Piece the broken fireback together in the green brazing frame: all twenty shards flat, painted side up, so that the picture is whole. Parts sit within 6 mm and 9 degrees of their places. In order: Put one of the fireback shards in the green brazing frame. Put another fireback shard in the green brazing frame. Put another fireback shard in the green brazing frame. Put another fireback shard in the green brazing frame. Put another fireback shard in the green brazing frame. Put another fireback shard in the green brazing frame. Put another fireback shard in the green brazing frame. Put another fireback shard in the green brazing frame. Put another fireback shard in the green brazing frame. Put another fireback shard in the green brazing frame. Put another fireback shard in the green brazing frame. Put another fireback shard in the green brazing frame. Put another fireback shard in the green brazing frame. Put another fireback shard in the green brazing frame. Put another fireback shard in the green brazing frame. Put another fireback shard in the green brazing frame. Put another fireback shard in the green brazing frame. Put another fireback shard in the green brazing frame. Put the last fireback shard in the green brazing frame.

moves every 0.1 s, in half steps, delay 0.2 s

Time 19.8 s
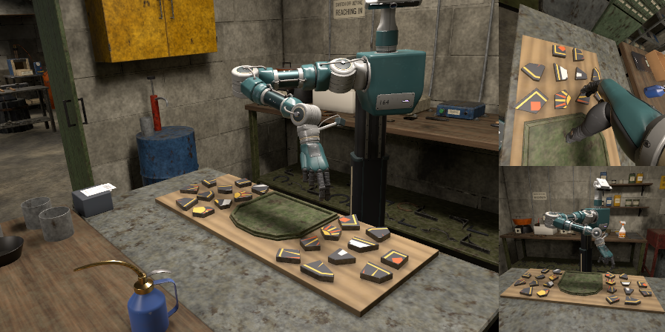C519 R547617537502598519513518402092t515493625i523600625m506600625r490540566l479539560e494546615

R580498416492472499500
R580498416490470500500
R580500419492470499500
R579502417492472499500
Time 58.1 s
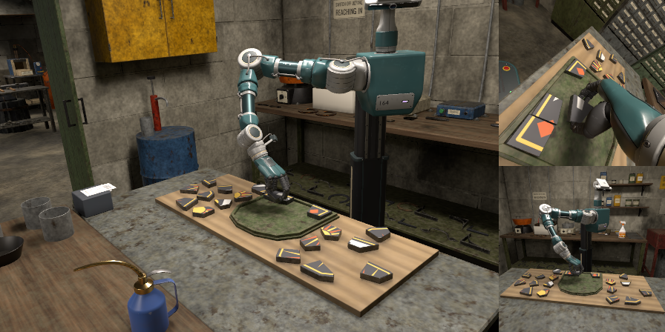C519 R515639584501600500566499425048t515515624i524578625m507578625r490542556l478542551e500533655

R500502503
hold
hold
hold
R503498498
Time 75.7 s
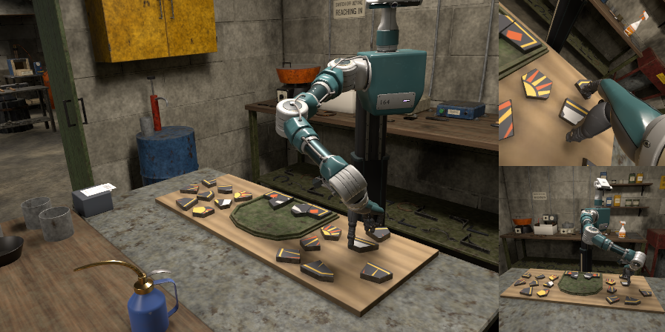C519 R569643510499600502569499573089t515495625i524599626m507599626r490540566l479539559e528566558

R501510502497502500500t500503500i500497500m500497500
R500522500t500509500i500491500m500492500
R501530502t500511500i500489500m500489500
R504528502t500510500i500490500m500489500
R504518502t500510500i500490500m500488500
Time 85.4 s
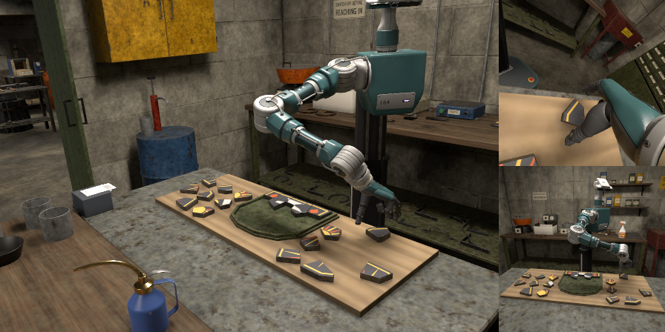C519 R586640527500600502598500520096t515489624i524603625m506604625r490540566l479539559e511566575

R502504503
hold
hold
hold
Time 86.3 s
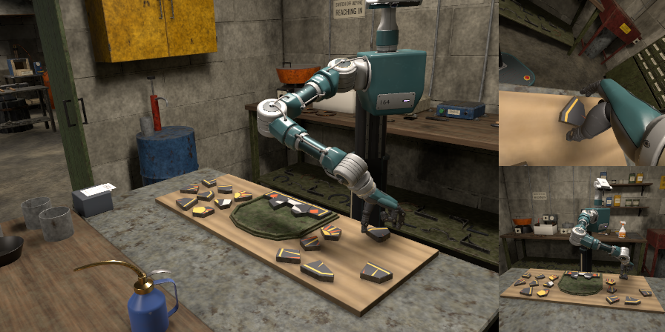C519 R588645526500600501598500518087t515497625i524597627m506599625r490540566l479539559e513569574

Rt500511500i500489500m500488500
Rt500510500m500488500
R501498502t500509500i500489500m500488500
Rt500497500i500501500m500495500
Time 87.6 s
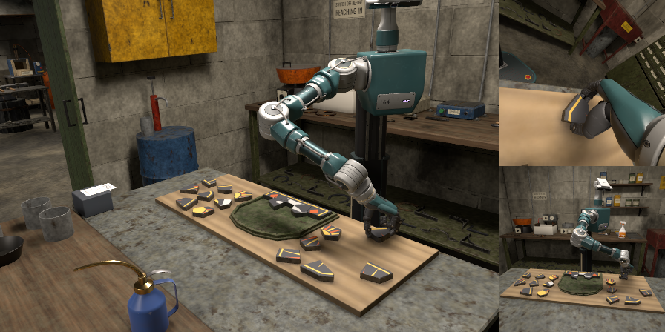C519 R588650526499600501598500518051t515513625i523581625m506578625r490540561l479540555e515571573

R501482502e496488501
R498462504r500501498l500501498e488476504
R488444511499498498500
R461438528499494498500
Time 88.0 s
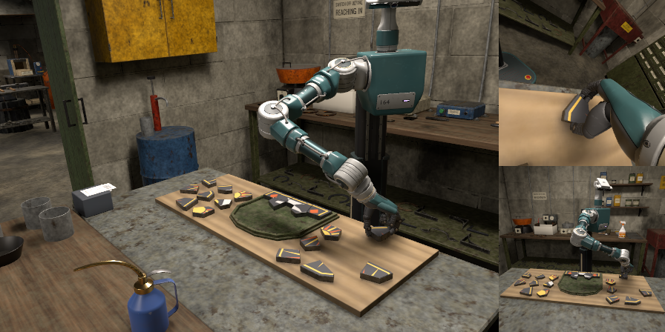C519 R587648526499600501598500518051t515514624i523581626m506578625r491540558l479540553e514570573

R431450544500488500500r499502499l500501499
R408470558501482502500
R405488563501478502500
R405496563500478500500
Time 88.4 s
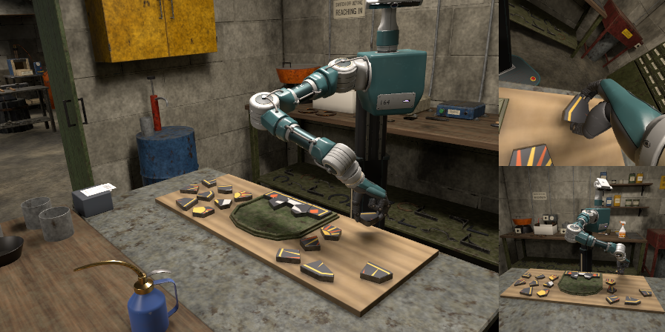C519 R578638532500600501597500523051t515514624i523581626m506578625r490542556l478541551e508564580

R405498560500478500500
R404498561500478500500
R404496561501476502500
R405498563501476502500
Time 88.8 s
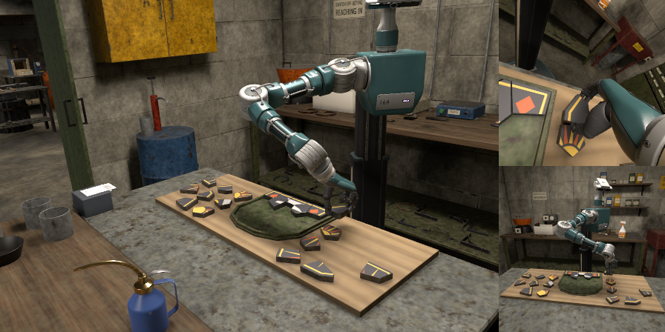C519 R561637543500600500593500536051t515514624i523581626m506578625r490542556l478542551e500559593

R404498561501478502500
R405498563501478502500
R404496561501478502500
R405498563501478502500
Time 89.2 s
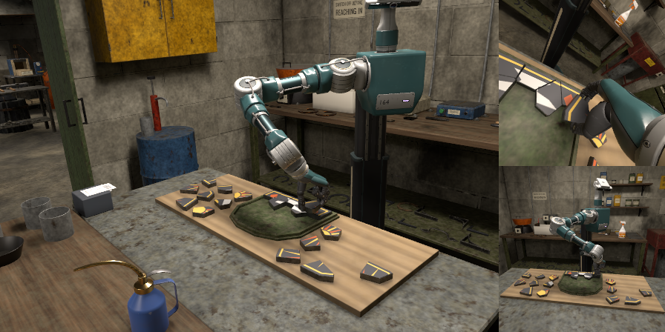C519 R539637556500600500586500552051t515514624i523581626m506578625r490542556l478542551e496553605

R404498561500478500500
R402498562500476500500
R404496561501476502500
R405500563501478502500
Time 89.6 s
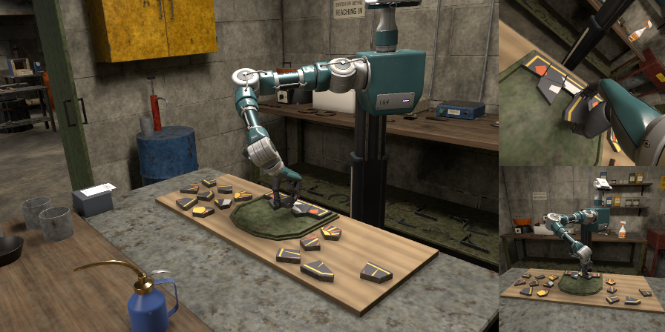C519 R519637568501600500577499564051t515514624i523581626m506578625r490542556l478542551e494548615

R408504560501478502500
R416514555501480502500
R430520547501482502500
R458524530500488500500
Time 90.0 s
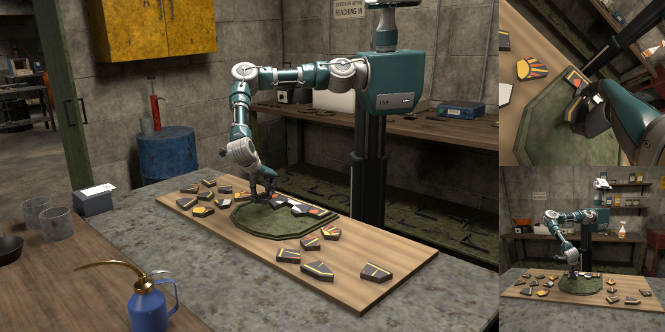C519 R502638578501600500567499574051t515514624i523581626m506578625r490542556l478542551e493543622

R479522515500492500500
R496514505
R501502502500498503500
R504496502
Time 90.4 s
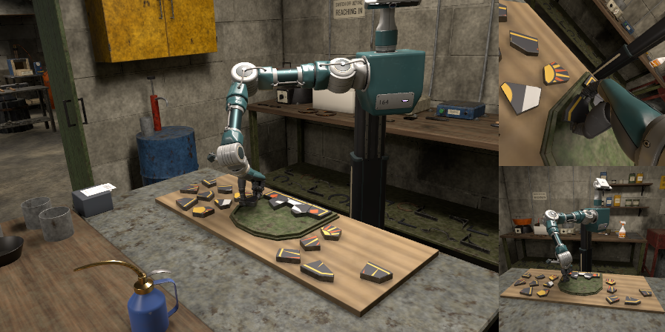C519 R492643585501600500560499580051t515514624i523581626m506578625r490542556l478542551e493543622

hold
hold
R501498502500498500500t502538489r500501500
R502502499501496502500
R503504500501496502500
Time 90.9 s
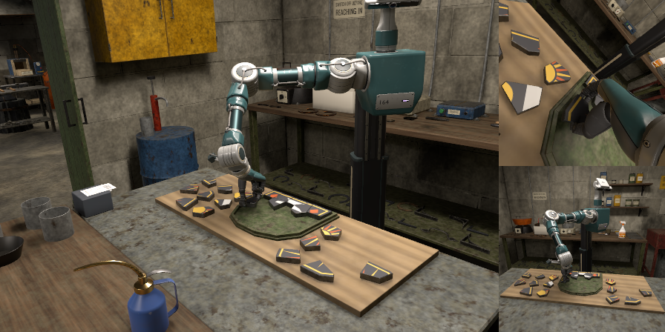C519 R492644585500600500559500581051t515514624i523581626m506578625r490542556l478542551e493543622

R503506500
R501506502
R500508503
R500506503
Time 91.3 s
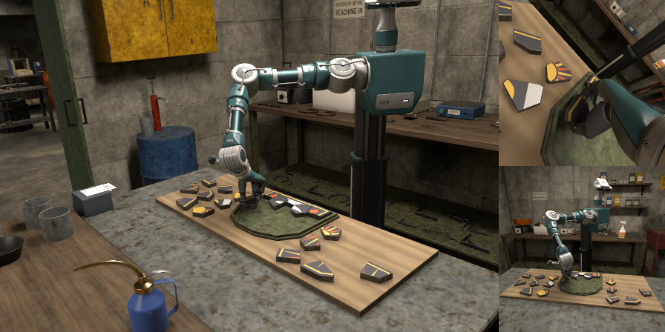C519 R492645585500600501557499582051t515514624i523581626m506578625r490543556l478542551e493544621

R501506504
hold
hold
R501496502
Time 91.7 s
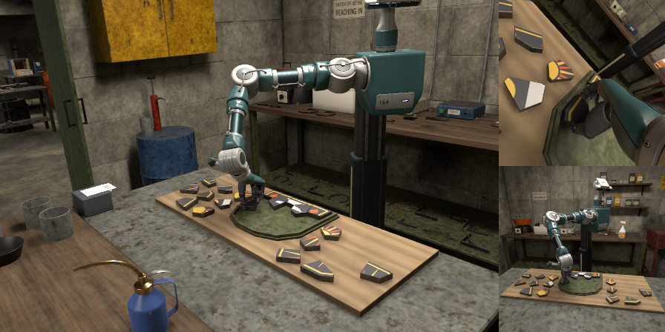C519 R491647585500600501557499582051t515514624i523581626m506578625r490543556l478542551e493545620

hold
R501498502
hold
Rt502529494i500484498m500485496
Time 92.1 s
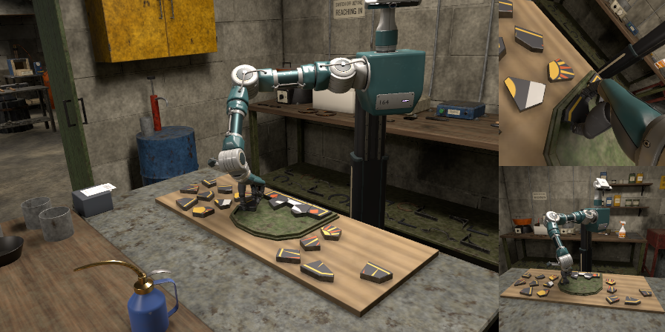C519 R491647585500600501557499582051t515514624i523581626m506578625r490543556l478542551e493545619

Rt500510499i500495500m500495499
Rt500499500i500501500m500501500
Rt500499500i499501500m500501500
Rt500499500i500502500m500502500
Rt500499500i500502500m500502500
Rt500495500i500506500m500505500r500499501l500499501
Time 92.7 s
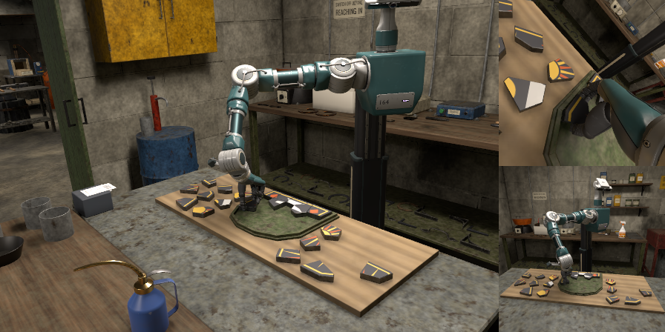C519 R491647585500600501558499582055t514511625i523583626m506580625r490543556l478542551e493545619

Rt501492500i500507500m500507500r500500503
Rt501495500i500505500m500505500r500498506l500499504
Rt500499500i501500500r500499504
Ri500497500r500497504l501499506
R501494502r500498504l501500503
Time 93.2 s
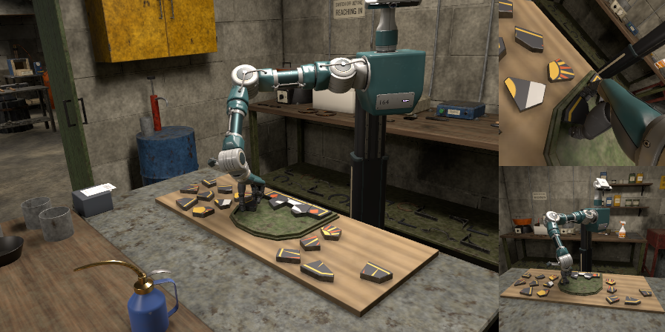C519 R491647585500600501557499582068t515505625i523590626m506586626r490543558l478541552e493545619

R503484500t500501500l500500503
R508464494l500500502
R518448480500504500500r500501501
R540452449500516500500r500501501
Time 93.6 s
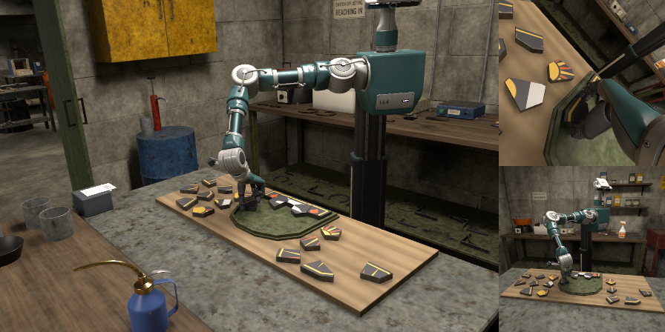C519 R491646585500600501557499582067t515506625i523588626m506587625r490539564l478540557e493545620

R561466420500530500500
R574484403499540498500l501499501
R572494405499546498500
R569500407500548500500
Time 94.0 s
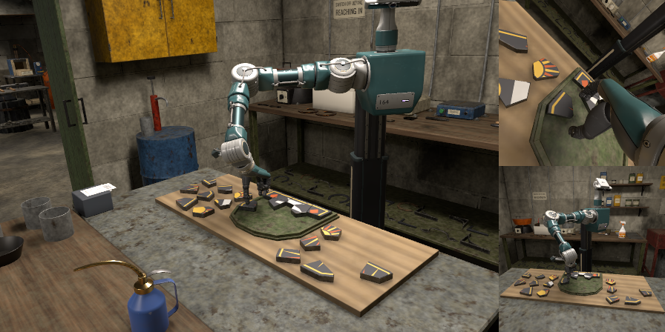C519 R498638576500600501565500576066t515506625i523587626m506587625r490540566l478540559e493545619

R567498408498548501500
R568498410498548501500
R569498411497548500500
R569498411499548498500
